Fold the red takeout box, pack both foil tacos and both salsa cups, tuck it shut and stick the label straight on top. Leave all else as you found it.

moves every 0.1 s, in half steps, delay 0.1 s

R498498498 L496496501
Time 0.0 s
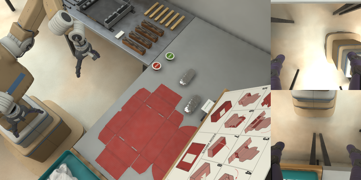C562 R371737333500600500560500580126t500426646i500574647e337655292 L438716402500600500439500420126t500575646i500426647e405639446

R496492499 L496492501e497490495
R496480501e508500498 L498480498e488468490
R496464501e510494498 L496462499e483448487
R496452499e506478501 L496450499e480438486
R496442499e499460504 L498440500500500498500e478434484
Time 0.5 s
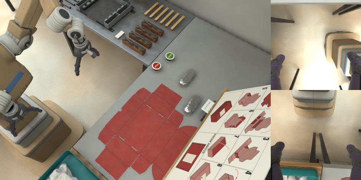C562 R370729333500600500560500580126t500426646i500574647e338652291 L438709402500600500439500420126t500575646i500426647e400628444

R498450500e499458506 L496448501e485442487
R498454500e499458506 L496454501e489448488
R498460500e499462504 L498458500e493452489
R498460498e498462502 L498458498e493452489
R498460498e498460502 L498458498e493452489
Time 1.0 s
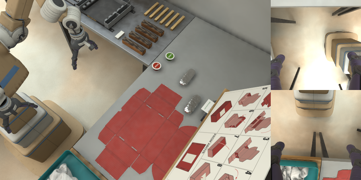C562 R371717333500600500560500580126t500426646i500574647e337641292 L438697402501600500439500420126t500575646i500426647e396613442

R496466499e500466502 L496466501500500500500e500458492
R496480501e504480501 L496480501e507474496
hold
hold
hold
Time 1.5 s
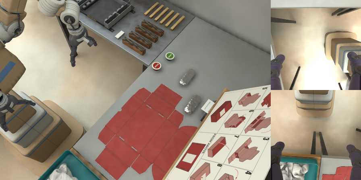C562 R371713333500600500560500580126t500426646i500574647e338636292 L438693402500600500439500420126t500575646i500426647e397607441

hold
hold
B501502500
B504509499
B507518499
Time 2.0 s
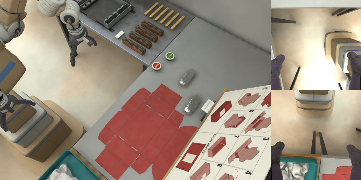C562 R372713333500600500560500580126t500426646i500574647e339636293 L439692403501600500439501421126t500575646i500426647e398607442

B511526499
B515534498
B518542497
B520548497
B522554496
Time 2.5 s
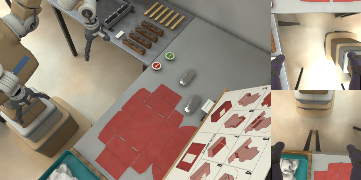C562 R390713344500600500560500580126t500426646i500574647e357636304 L458692413500600500439500421126t500575646i500426647e417607452

B524559496
B526562496
B527564496
B526563496
B526564496
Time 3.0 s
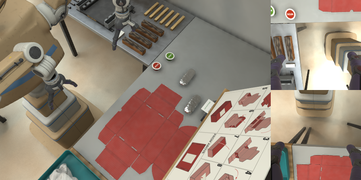C562 R421713361500600500562500579126t500426646i500574647e387636321 L490692429500600500437500422126t500575646i500426647e449607469

B525561496
B525558497
B522552497
R495498497 B519545497
B516539497
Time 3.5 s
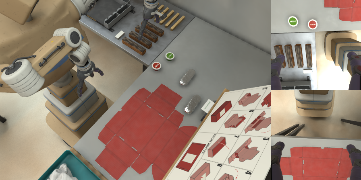C562 R449713376500600500563500578126t500426646i500574647e414636336 L519693443500600500436500423126t500575646i500426647e478607483

B513532498
B510524499
B507515499
hold
hold
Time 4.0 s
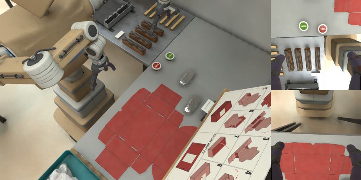C562 R459713381500600500563500578126t500426646i500574647e424636341 L530692448500600500436500423126t500575646i500426647e489607488

hold
hold
hold
hold
hold
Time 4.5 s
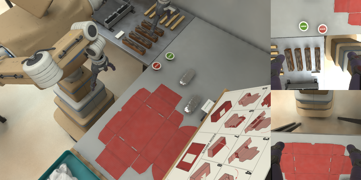C562 R459713381500600500563500578126t500426646i500574647e424636342 L529692448500600500436500423126t500575646i500426647e489607488

hold
Lt500502499i500498499
Lt500509495i500491496
L498498500t500518488i500481489
Lt500523483i500476485
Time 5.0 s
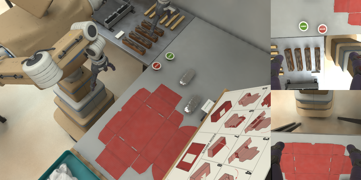C562 R459713381500600500563500578126t500426646i500574647e424636342 L529692448500600500436500423126t500584640i500417642e489607488

Lt500518486i500480486
Lt500509492i500489491
hold
hold
hold
Rt500498499i500502499
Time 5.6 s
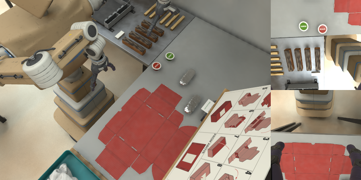C562 R459713381500600500563500578126t500426646i500574647e424636342 L529692448500600500436500423126t500601627i500399629e489607488

Rt500491495i500509495
Rt500482488i500519489
Rt500477483i500524485
Rt500481485i500520486
Rt500491491
hold
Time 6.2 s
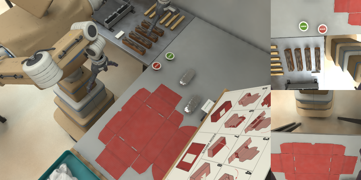C562 R459713381500600500563500578126t500399628i500599631e424636342 L529692448500600500436500423126t500601627i500399629e489607488

hold
Rt500499499
hold
L501494504498496498500
L508492510493488497500
L515490519487480497500
L522490526481470496500e495516550
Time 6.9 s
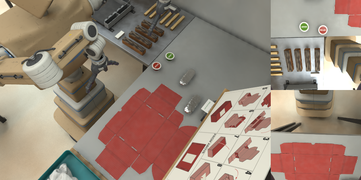C562 R459713381500600500563500578126t500400627i500601629e424636342 L531692449502600496441498419126t500601627i500399629e489609493

L527490531476464495500e493522561
L530492534470458496500e493534571
L532500534467452497500e493548579
L534508531462448502500e496562583
L532516524457448508500e502578582
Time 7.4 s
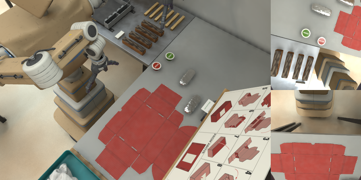C562 R459713381500600500563500578126t500400627i500601629e424636342 L540691457510595472475475407126t500601627i500399629e487620514

L530526508454450512500e506590574
L526536486452450517500e515604560
L522542462452454523500e524614544
L519548438452458533500e538624524
L512558417455460545500e551622497
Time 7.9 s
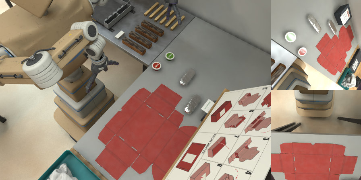C562 R459713381500600500563500578126t500400627i500601629e424636341 L548700453515577438524436427126t500601627i500399629e492648528

L502570397460460560500e561618472
L488572382471466570500e568606448
L473570369484472573500e571582425
L460564357496478573500e574562401
L453554361508482566500e568536391
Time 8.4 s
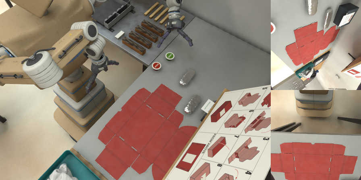C562 R459713381500600500563500578126t500400627i500601629e424636341 L546719421495562421579454459126t500601627i500399629e510674512

L447548374519484559500e560514384
L454538394529486547500e548492383
L460528415534486533500e540474387
L472520428538484522500e525460392
L483512444538482512500e515452400
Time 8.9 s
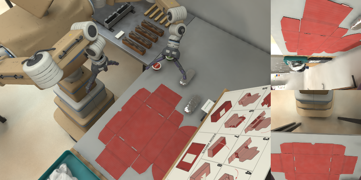C562 R459713381500600500563500578126t500400627i500601629e424636342 L534731391475572435595503468126t500601627i500399629e522671482

L497504458536480504500e504448409
L508496470532480497500e498448418
L514490480525480494500e496452437
L515486486521482491500e493460448
L517486492516486490500e490464457
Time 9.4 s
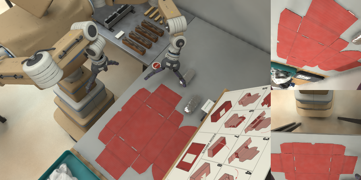C562 R459713381500600500563500578126t500400627i500601629e424636342 L536732383484587454599512488126t500601627i500399629e522658463

L513486495513490493500
L505490497507492496500
hold
L496496501
L496496501
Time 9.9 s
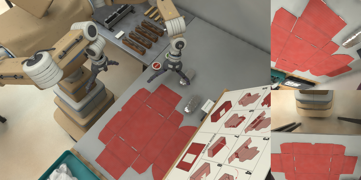C562 R459713381500600500563500578126t500400627i500601629e424636342 L539730382491591460600508496126t500601627i500399629e520654459

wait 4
L494494501
hold
hold
hold
R506514472499492494500t500510509i500489507e491498479 L498530480500500498500t500491508i500511507
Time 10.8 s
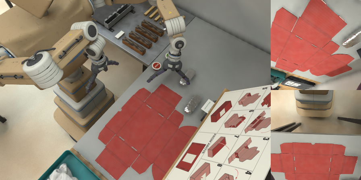C562 R459713381500600500563500578126t500400627i500601629e424636342 L538730382491591460600508496126t500601627i500399629e520654459

R517530439499484488500t500512511i500487509 L501566459t500488510i500513509
R527542410498478484500t500512510i500487508 L506588443t500488509i500513508
R532550397498474482500t500513509i500490506 L507592439498498498500t500486510i500510506
R532554395498472480500t500513508i500486509 L505584448t500488508i500514509
R534554394497470478500t500512507 L503568458t500488507i500512507
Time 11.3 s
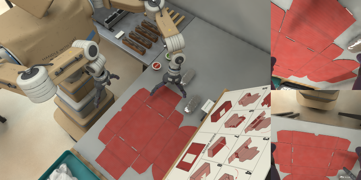C562 R466724361512599500547494588126t500417641i500585640e418642324 L540750370491591460600508496126t500584641i500415640e516668442

R533554392497470478500t500509504i500488506 L499538476t500490504i500512506
R533554390497470478500t500507502i500486503 L496510491499498496500t500499500i500504502
R535552392497472478500t500506500i500487501 L498498500t500494502i500515505
R537554389497472478500t500505500i500489500e463546453 Lt500501500i500503500
R535554392497472478500t500506499i500490499e469548464 Lt500498501
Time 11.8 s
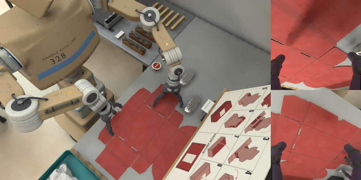C562 R476739331529596504520490597116t500431646i500564647e408654308 L540757365493591459600507497124t500572646i500432648e514673437

R535554390497472478500t500509500i500496500e477552470 Lt500495502i500503501
R535552392497472478500t500509500i500496500e485556487 Lt500485504i500518504
R534552396497472478500t500500501i500494501e502558498 Lt500500499i500498499
R529542411498476480500t500507502i500479500
R525530429498482484500t500502500i500500499 Li500489497
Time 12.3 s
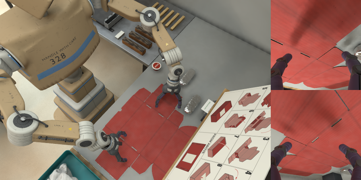C562 R486755303543589512492490599097t500440647i500554647e405668305 L540758365493591459600507497113t500567648i500437649e514673437

R515516464498490490500t500503499i500506499
R504502491
Rt500500499
hold
hold
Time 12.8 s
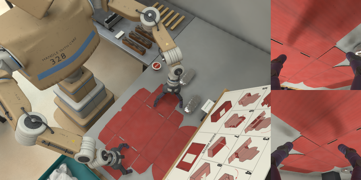C562 R489758296547587514485492599095t500444646i500555646e407672306 L540757365493591459600507497125t500571646i500430647e514673437

hold
R497496503
R495494505 L497498505
hold
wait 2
R497514503501504496500 L492514502496498501500
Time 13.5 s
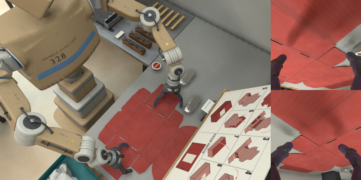C562 R489757296547587514485492599095t500444646i500555646e406671306 L541758365493591459600507497125t500571646i500430647e514673437

R497530503502508491500 L489530498494494501500
R495530505503508493500 L490532500496494499500
R493520508 L490520502498496498500
R491510514498496502500 L483508508504506499500
R484504522496486511500 L477504515512516499500
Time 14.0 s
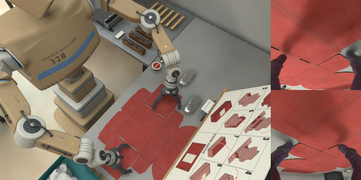C562 R488763297552585513489491599096t500443646i500556646e404676305 L539764364494590456600506500126t500572645i500430647e514677438

R471502527495476522500 L472502529521528502500t500497501
R459502528494466528500 L471500545525538501500
R447500530494456530500t500504501 L470498566531558499500t500494503
R438498532493446532500t500505501e539492538 L469496581534574498500t500493503
R423498530490422531500t500506501e540502540 L463496582526568498500t500491504e490482484
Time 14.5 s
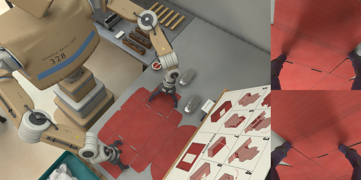C562 R479764303528594518461494592099t500440645i500556646e412670310 L533764376485597480593506463126t500576644i500429647e510671430

R414498527492408526500t500506501e532502534 L456498579516550498500t500491503e518480525
R417500541498436517500t500507501e497492497 L445502576510528500500t500491503
R426500553504474507500 L437502567
R430502554507494503500t500506501 L435502559t500491503
R436502551506500501500t500505501 L436502555t500492502
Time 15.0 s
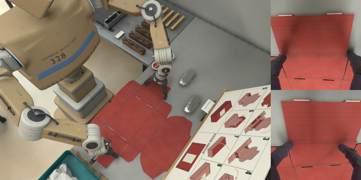C562 R460763312506598521423491563095t500444646i500556646e405666305 L521763394486599494578507437126t500572646i500429647e518665446

R443502548506500501500 L443502549t500492502
R450502542508500500500t500503501 L450502544
R457502536 L457502538
R465502528506498501500 L466504530t500494501
R479502517t500502500 L478504519t500495501
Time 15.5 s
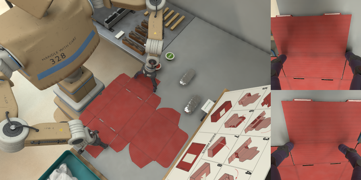C562 R448763323509597524423491563094t500445646i500556646e394667298 L509763404486599494578507437123t500570647i500429647e521665455

R490502508
Lt500495502
hold
R496500501501500504500 L497502507
R500492482495498507500 L511494504
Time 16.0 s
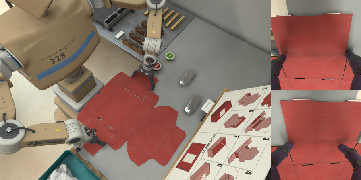C562 R447763324509596525423491563095t500444646i500556646e394667297 L508763405485599494578508437124t500571646i500429647e521665456

R504480464492496510500t500502500 L523482501503498503500t500491501i500506500
R508466472493498508500 L518468498503498503500t500490499i500512500
R512460497498498502500t500498500 L501458496498500502500i500511500
R536474533505494493500t500497500 L461470500484502503500t500495499i500511500
R566494567511490487500 L426486506470502505500t500496500i500511500
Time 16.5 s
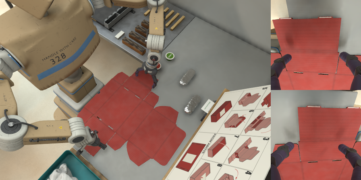C562 R451757321506597523421490560094t500445646i500556646e399662300 L508757404483598490578507437098t500558646i500443647e521661460

R585506586515486484500 L410494510463502508500t500495500i500511500
R591506588515486482500 L406494509461502509500t500494500i500504500e502528575
R591508588514486480500 L403494507461502509500t500493500i500504500
R589508589514488480500 L401494506459502509500t500501500i500505500
R584506582514488480500 L401494506457502510500t500493500i500519498
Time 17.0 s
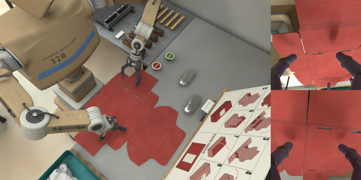C562 R476759345516591538413495548095t500444646i500556646e414670313 L483755406476587458576490436080t500550646i500453647e522670480

R573508572513490483500 L403500505459502507500t500498500i500501500
R543524544508494488500 L413520503462502506500t500499500i500497500
R513538513 L427542502466502503500t500500499i500492500
R500526498 L454556496475502497500i500496500
R495510497 L483556489484500493500t500499500
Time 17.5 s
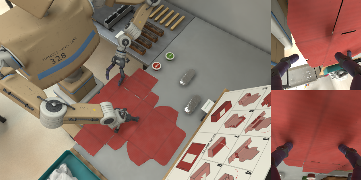C562 R487764355521587544410500543096t500444646i500556646e421678322 L463762405472570434575474440075t500547646i500455647e515691493

L506534482490500494500
R493510497 L520504479
Ri500500501 L520474481e512476489
L517450484500500502500e516460490
Ri500499501 L522442479506500509500
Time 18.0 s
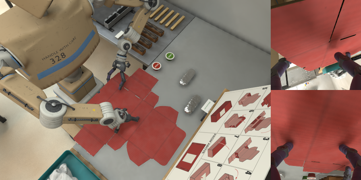C562 R487764355522587544410500543096t500444646i500556646e421677322 L467762401473568431575470441081t500547646i500450647e516690491

Rt500499500 L533448472511500514500i500505500
Ri500500501 L543454464514500515500i500509500
L552462456514498517500i500512501
L559474450512498516500i500513501
L562490449511500512500i500514501
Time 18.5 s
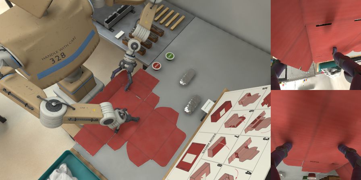C562 R487764355521587545410500544096t500442646i500555647e421678323 L478752392463570439578487439084t500547646i500446646e520679483

Ri500502501 L559506454508500508500i500516501
Rt500502501 L551518460506498507500i500516500
L535522474i500515500e502504463
Ri500503500 L523518483i500514500e501502475
Rt500502500 L512510491e500504490
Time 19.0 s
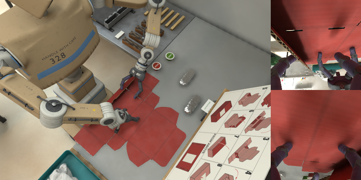C562 R487764355521587545410500544096t500443646i500555647e421677323 L488756383459570442578495438077t500547646i500453647e521678473

Li500513499
hold
hold
Rt500503500i500504500 L505492521499502494500i500514499
L507484550496504493500i500515499
L502490584494502491500
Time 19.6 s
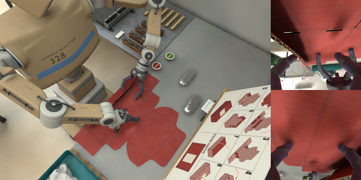C562 R488764355521587545410500544096t500443646i500555647e421677323 L489755386459570442578493437072t500547646i500458646e521677479

L496500603494500491500i500506500
L503514598499500494500i500502501
L518524574503500497500i500499501
Rt500503501 L533514517510500500500i500497501
Ri500504500 L541496462516500498500i500496500
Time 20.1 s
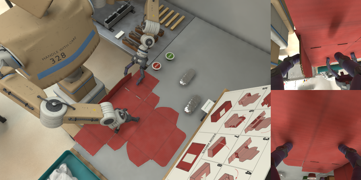C562 R487764355521587544410500544095t500443646i500555647e421678322 L493758408463572441577489438068t500547646i500462647e518676495

Rt500503501 L529488430520500496500i500496500
L507490421521500495500i500498500e523480390
L482494426523500493500i500499500
L460496433523498493500
L443502447523498493500
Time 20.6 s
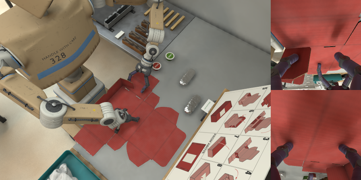C562 R488764355522587544410500544095t500444646i500556646e421677322 L495757391465583456577498436075t500547646i500455647e522672469

L433508464521500493500i500500499
L437512483518500496500i500499500
Rt500501500 L446512496514500499500i500498500
L466508502
L490502500i500498500
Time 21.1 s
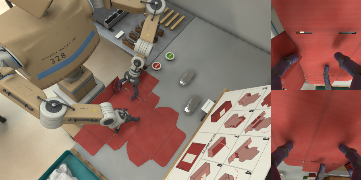C562 R488764355522587544410500544095t500444646i500556647e421677322 L481760384468590469577506437074t500547646i500456647e520673453

L547492500495500505500i500497500
R490508500 L598486501488500511500
R490494500498502500500 L612484516486500520500
R485482505496502501500 L610486533488500527500i500501500
R463476527489502505500i500501500 L605484540489502531500i500501500
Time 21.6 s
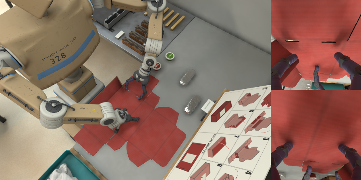C562 R487763355521587544411499545097t500444646i500558647e420676321 L500758386458583463576510436077t500547646i500453647e522673463

R439482548480500511500t500499500i500498500e499462494 L599484541489502531500
R431494556476500512500e506470507 L590486537488502529500
R438504551478500511500i500498500e517488521 L577488532489500523500
R459518530e512502518 L543490517495500513500
R482524512494498501500e507514513 L511494506
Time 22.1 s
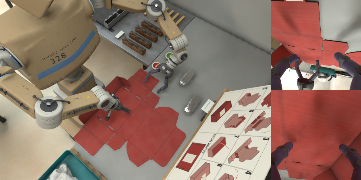C562 R473762367515595528411500545096t500444646i500557647e421671321 L524754396438566456571523434076t500547646i500454647e520677455

R492514502493498489500
R492502502487500476500 L494502499
R490498502485500469500i500498501 L502526498
R490498502485498469500 L505548493502500502500
R494502501491498479500 L487536480
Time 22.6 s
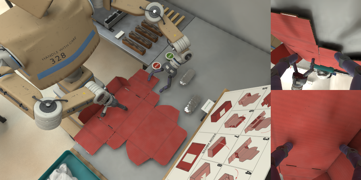C562 R471762368529594520412518544097t500443646i500557646e418671318 L526758395437565457571525434076t500547646i500454647e517683449

R498506498497500495500 L467512471500498500500
R501512496505500511500 L455496473499490496500
R505516495512502524500i500497502 L453484482498486490500
R505518495512502528500 L457468481498494482500
R503516495512500524500 L463458471500500473500
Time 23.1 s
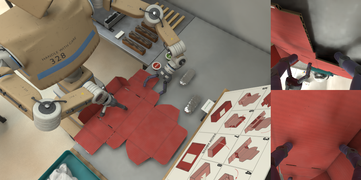C562 R471763368521595523411509545097t500443646i500557646e420672320 L517760389443567453576521438077t500547646i500454647e520680460

R499514496507500513500 L460460460504502472500t500499500
L457470454509504475500
R496510499i500497501 L454484449512504479500e497472449
Ri500497501 L456498448515504484500e489480431
L458510450519502492500
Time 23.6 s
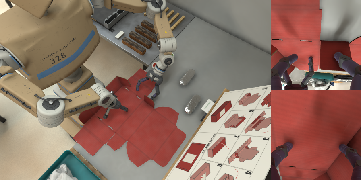C562 R472764368513595528411499545097t500443646i500557647e421672322 L507754378458581459577508437076t500547646i500454647e520673454

Ri500496501 L463520455518502500500
L474530465515502505500
L480532476510500508500
Rt500501501 L489522486506500507500
L495508497505500503500
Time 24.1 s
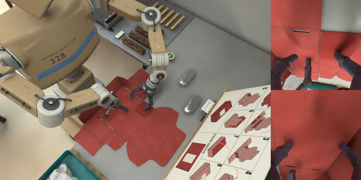C562 R472764368513595528411499545097t500443646i500557647e421672322 L500760368456585471576518438074t500545646i500454647e513676437

Ri500496501 Lt500502500
Ri500496501 Lt500503500
Rt500502500 L492508502t500504500
hold
L495502505499498506500t500505501
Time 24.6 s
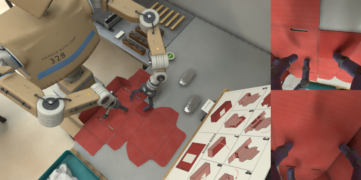C562 R472764368513595528411500545097t500443646i500557647e421672322 L500760368457585471577518438073t500544645i500454647e513676437

Ri500495501 L512474518491484516500t500506502
L537444527481466527500
L565444514476448540500t500503501
Ri500494501 L577468495479440552500t500499500
L558500477477448552500t500497499
